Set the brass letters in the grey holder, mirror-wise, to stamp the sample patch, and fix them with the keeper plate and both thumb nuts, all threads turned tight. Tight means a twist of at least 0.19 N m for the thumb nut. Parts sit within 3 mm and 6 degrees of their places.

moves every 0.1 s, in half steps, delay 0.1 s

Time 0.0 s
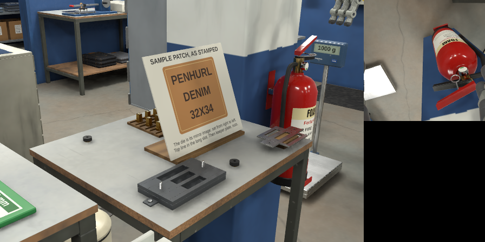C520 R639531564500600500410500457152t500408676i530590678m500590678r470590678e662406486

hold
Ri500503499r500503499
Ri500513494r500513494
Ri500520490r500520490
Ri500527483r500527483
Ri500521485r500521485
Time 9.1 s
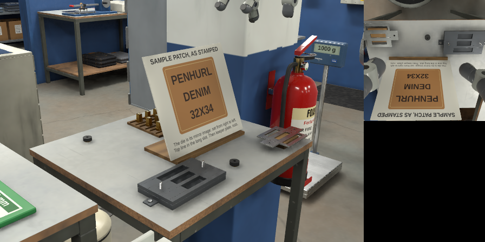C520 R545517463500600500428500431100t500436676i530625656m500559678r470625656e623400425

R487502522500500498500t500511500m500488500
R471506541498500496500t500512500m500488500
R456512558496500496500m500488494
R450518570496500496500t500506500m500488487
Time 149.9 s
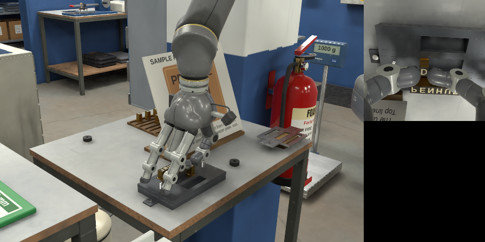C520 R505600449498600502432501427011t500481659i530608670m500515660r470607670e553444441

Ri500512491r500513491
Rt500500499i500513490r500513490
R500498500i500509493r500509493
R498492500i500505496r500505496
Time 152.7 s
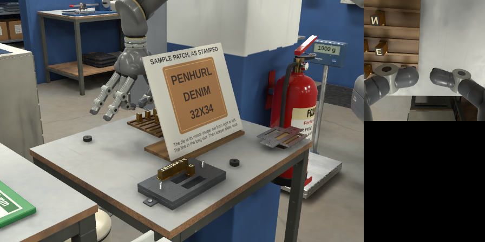C520 R472592527499600500429499430013t500481658i530623658m500517660r470624657e544474479

R556512544
R541526529
R523532515
R508530506
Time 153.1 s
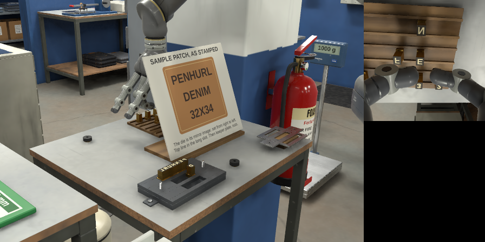C520 R482596534499600500429499430013t500481658i530623658m500517660r470624657e548473484

R500518500
R500506498
hold
hold
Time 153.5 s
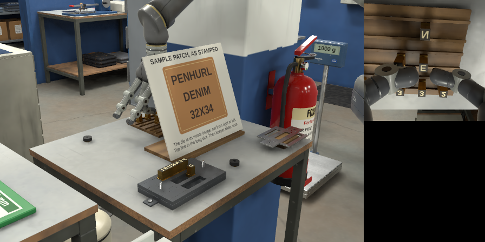C520 R482599534500600500429500430013t500481658i530623658m500517660r470624657e547475484

R500506500500502500500
R500512500
R500512500500502500500
R500508500
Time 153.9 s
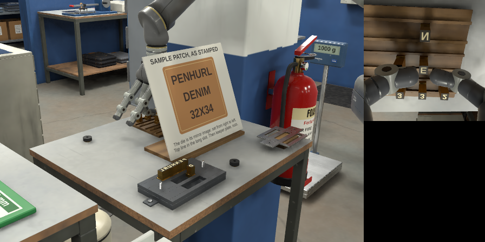C520 R482601534500600500428499431013t500481658i530623658m500517660r470624657e547476485

hold
R500502500
hold
hold
Rt500504500m500496500
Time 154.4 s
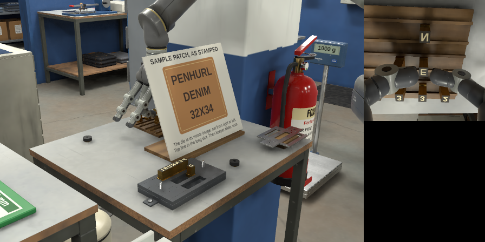C520 R482601534500600500427500431013t500481658i530623658m500517660r470624657e547476485

Rt500505500m500495500
Rm500495500
Rt500504500m500495500
Rt500499500m500499499
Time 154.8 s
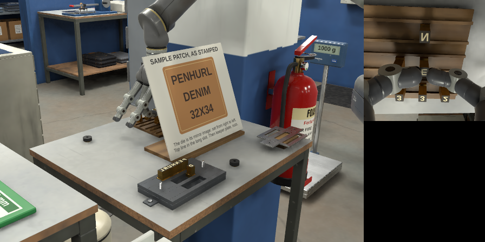C520 R482601534500600500427500431005t500485658i530623658m500513661r470624657e547476485

Rt500500499i500499500m500497498r500497503
Ri500497502r500494505
Rt500502499i500496503m500497499r500493506
Ri500499501r500493506
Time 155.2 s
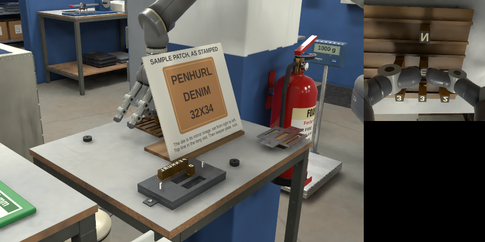C520 R482601534500600500427500431005t500484658i530616665m500512660r470619661e547476485

Rr500493505
Ri500502498r500496503
R500498500
Rr500497502
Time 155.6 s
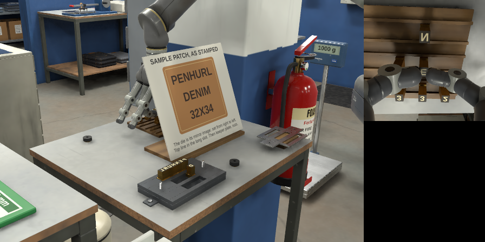C520 R482601534500600500427500431005t500484658i530616664m500512661r470614666e547476485

R500496500i500497502r500498501
R500494500i500495503r500498501
R502488498
R502480498
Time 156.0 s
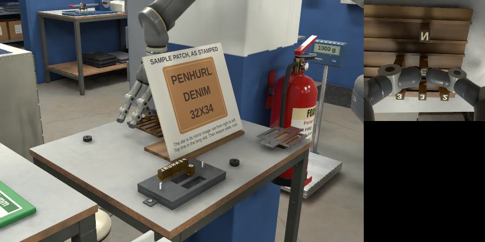C520 R482600534500600500427500431005t500484658i530612667m500512661r470611667e547475484

R500470500
R498462500
R496460502500500498500
R494462504
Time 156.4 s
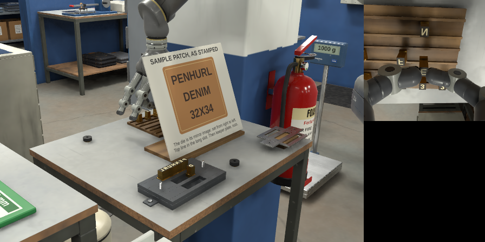C520 R482592534500600500428500431005t500484658i530611667m500512661r470611667e548471483

R496478504
hold
hold
hold
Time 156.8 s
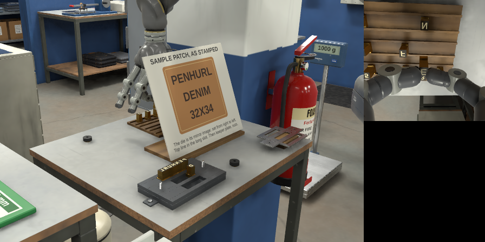C520 R481589535500600500427500431005t500484658i530611667m500512661r470611667e549471482

R488486496i500499501m500496498r500499501
R472476489i500498502r500498501
R453482474502500502500t500503499r500497502
R438496458i500497502
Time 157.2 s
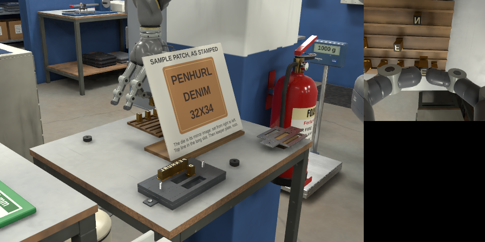C520 R475586532500600500427500431005t500484658i530610668m500512661r470609669e546471480

R428504445502498502500
R424506437
R425506429502498504500
R431506422
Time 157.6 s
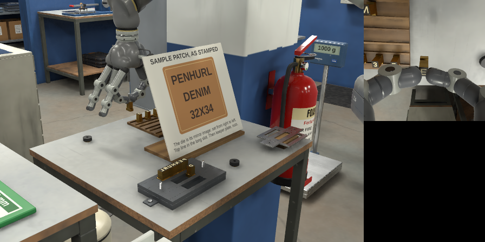C520 R458587519498600502428500430004t500484658i530608670m500512661r470608669e538477474

R441506416502498504500
R451506410
R469500405502498504500
R486498400502498504500
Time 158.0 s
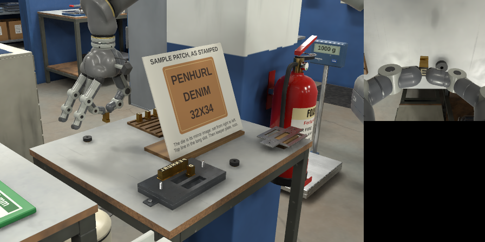C520 R447588499496600503429499429004t500484658i530608670m500512661r470608669e533476464

R504496398502498504500
R516496399
R530496401502498502500
R541496406
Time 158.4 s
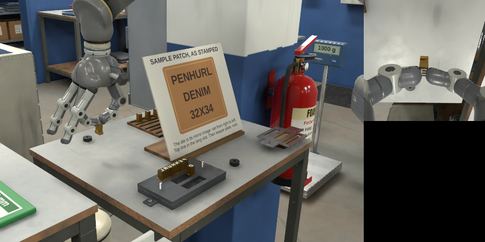C520 R450588476494600505430499429004t500484658i530608670m500512661r470608669e535465452

R553496412502500502500
R563496420
R576494429500498502500
R582492441500498502500
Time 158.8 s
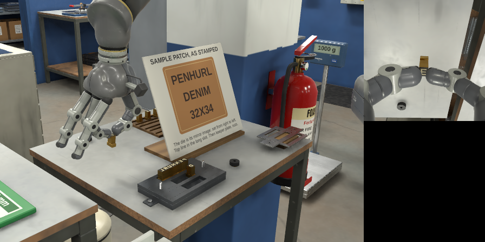C520 R464587458491599507431499428004t500484658i530608670m500512661r470608669e543453443

R590490451502498502500
R595490461
R599492468500498500500
R597496477500498500500
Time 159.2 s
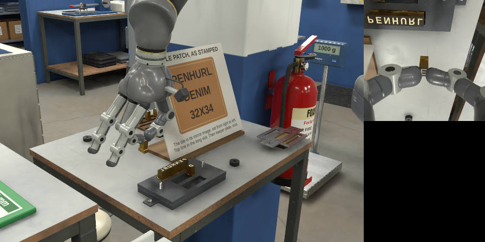C520 R485585448489599508431498427004t500484658i530608670m500512661r470608669e556441437

R589508483502500500500
R578522485502500500500
R552536492
R526546501
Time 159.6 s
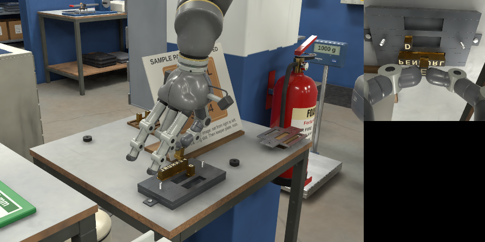C520 R501589445488599509432498427004t500484658i530608670m500512661r470608669e562438434

R512544502
R504532502
R502516502
hold
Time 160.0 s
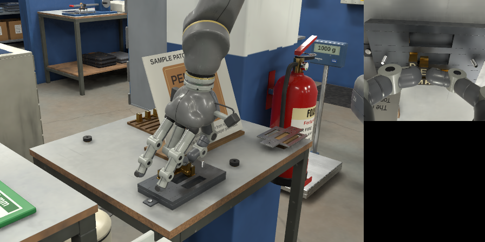C520 R503597446489599509432499427004t500484658i530608670m500512661r470608669e557441434

R500500500
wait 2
R500502500504500498500
R500504500506500496500
R500506498504500496500
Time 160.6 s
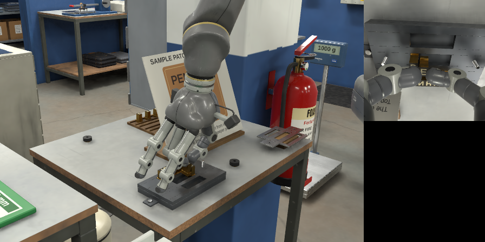C520 R503597446490599510432501427004t500484658i530608670m500512661r470608669e555442432

R500506500
R502504500
hold
R502502500498500496500
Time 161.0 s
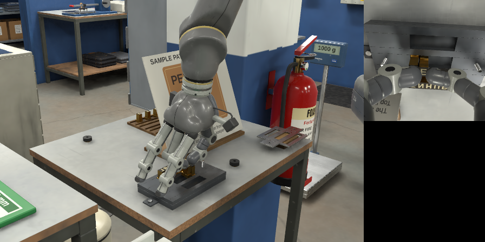C520 R503598446491599511432502427004t500484658i530608670m500512661r470608669e554442431

R500504504494500492500
R498506508490500490500
R496504506490500488500
R498502502492500492500
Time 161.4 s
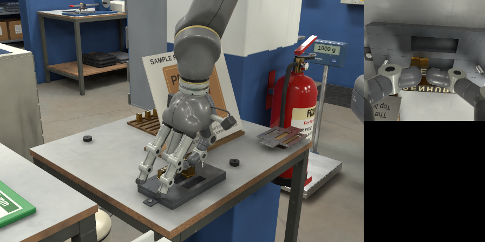C520 R503599446497600506432503427004t500484658i530608670m500512661r470608669e553444438

R498502500
hold
hold
Rt500501499m500498499
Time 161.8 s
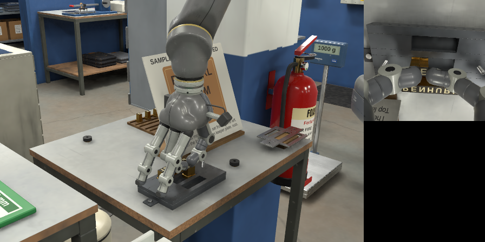C520 R503600446500600504432502427004t500484658i530608670m500512661r470608669e552445440

Rt500500501m500499500
Rt500498500m500502500
Rt500497500m500503500
Rt500495500m500505500
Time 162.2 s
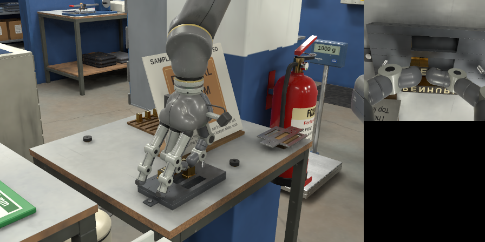C520 R503600446500600504432502427006t500484658i530608670m500513661r470608669e552445440

Rt500496500m500503500
Rm500502500
Rt500498501
R500498500
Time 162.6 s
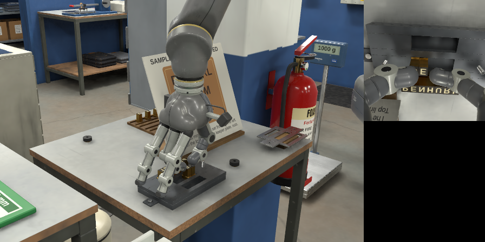C520 R503600446500600504432502427013t500480658i530608670m500517661r470608669e552445440

R500496500
R498486502t500501500i500503498m500501500r500503498
R492468502i500510493r500509493
R472464503i500513491m500500499r500512491
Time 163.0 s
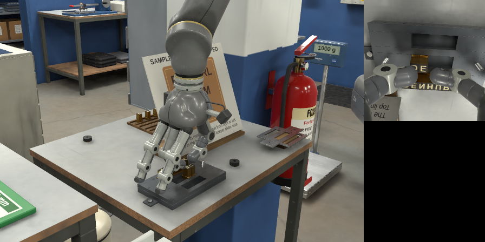C520 R502596447499600504432502427014t500480658i530611667m500517661r470611667e555443440

R442474504498502498500i500512491r500511492
R418488509496502494500i500507494r500507495e462528509
R404500515496500494500i500503497r500505496e448544514
R399504524496500496500i500504496e445554520
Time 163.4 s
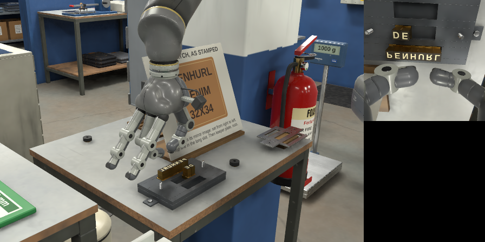C520 R485592449502600501432503427013t500480658i530620661m500517660r470623659e548448442

R401506532494502496500e445558526
R408504545494502496500
R416504559496502498500
R426504571496502498500
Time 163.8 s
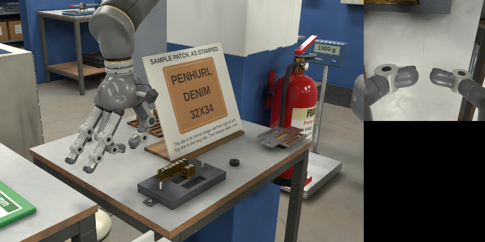C520 R465593459506600497431502428013t500480658i530621660m500517660r470624657e537462449

R439504582496500498500
R453504594496500498500
R466504599496502498500
R480502601496502498500
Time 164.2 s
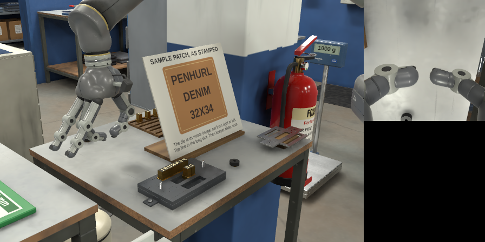C520 R454594479509599493430502428013t500480658i530621660m500517660r470624657e531477459

R494502604496502496500
R512502602496502496500
R529500597496500498500
R547494588496500498500
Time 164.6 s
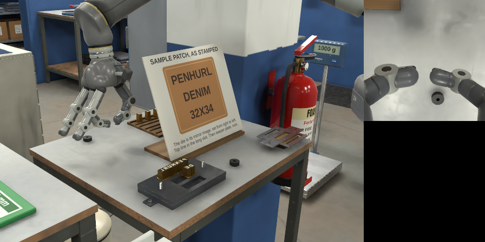C520 R456594501512599490430501429013t500480658i530621660m500517660r470624657e531487470

R561488584496502496500
R569488576496502496500
R575490569496502496500
R576492561496502494500
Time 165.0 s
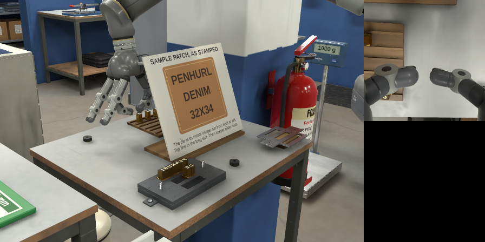C520 R472592518514598486429500430013t500480658i530621660m500517660r470624657e538483480

R576496551496502494500
R565508536496500496500
R553522520
R536530507498500498500
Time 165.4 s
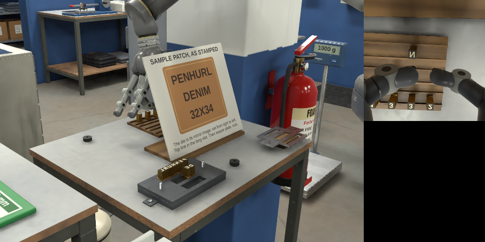C520 R486594527516597483429500430013t500480658i530621660m500517660r470624657e544480485

R520530495
R508522494
R504508496
R502502498
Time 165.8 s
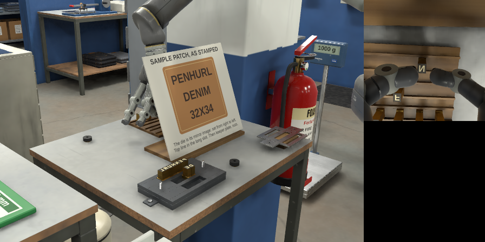C520 R489599526517597482429500430013t500480658i530621660m500517660r470624657e545481486

hold
hold
R500506502
R502512504
R502512502
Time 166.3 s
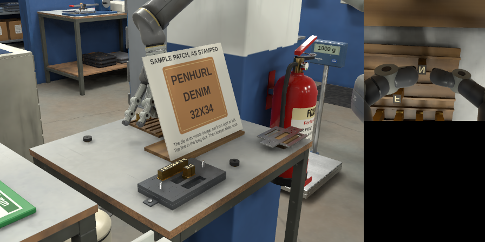C520 R489600526517597483429500430013t500480658i530621660m500517660r470624657e545481487

R500510500
hold
hold
hold
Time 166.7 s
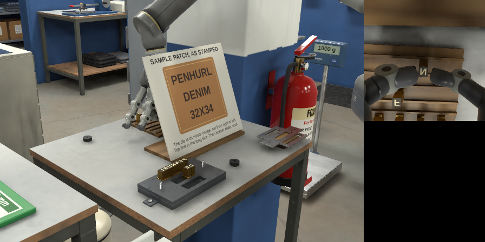C520 R490601526517597482429500430013t500480658i530621660m500517660r470624657e544482487

Rt500505499i500504496m500496500
Rm500495500
Rt500505500m500495500
Rt500504500i500504496m500495500
Rt500499500m500499500
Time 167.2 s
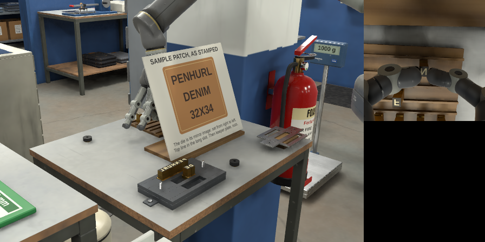C520 R490601526517597483429500430005t500485658i530620661m500513660r470624657e545482487

Rt500500499i500502498m500497498r500497503
Rt500500498i500500499r500494505
Rt500502498i500499501m500496498
Rr500496504
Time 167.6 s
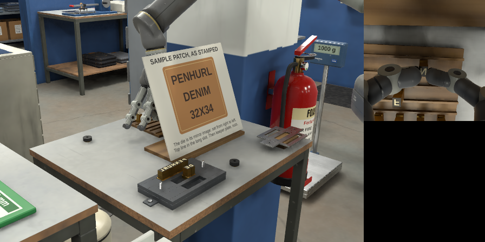C520 R490601526517597482429500430005t500484658i530617664m500512660r470620661e545482487

Rt500503499i500501499m500497499r500495504
Rr500496503
Ri500499500r500499501
R500498500i500497502
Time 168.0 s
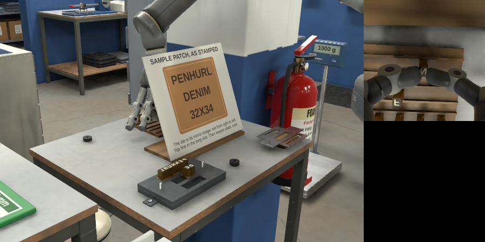C520 R490601526517597482429500430005t500484658i530617664m500512660r470612667e545482487

R500496500t500502499i500495503m500496498
R500494500i500495504
R500488500
R500480500
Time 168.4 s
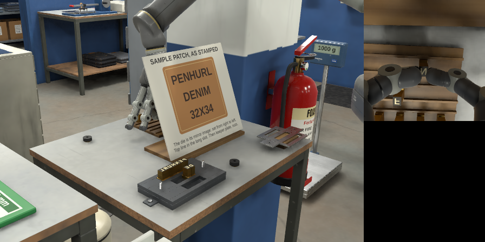C520 R489600526517597483429500430005t500484658i530612667m500512661r470616664e545481487

R492470506
R485462515i500501499
R483460517
R486464512
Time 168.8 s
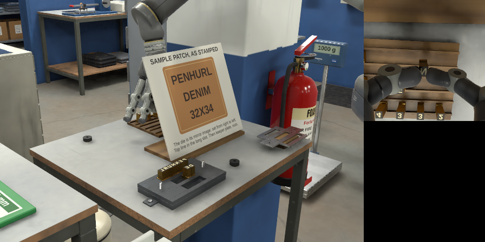C520 R487593528517597483429500430005t500484658i530611668m500512661r470616664e545481486

R492478506i500499501
R498492502
hold
Ri500501499
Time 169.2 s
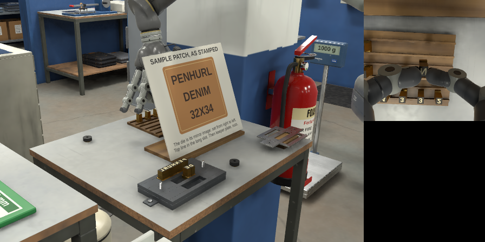C520 R486589530517597482429500430005t500484658i530611668m500512661r470616664e545481486

R498496498
R486486495
R470478489502500500500i500499501
R451484474
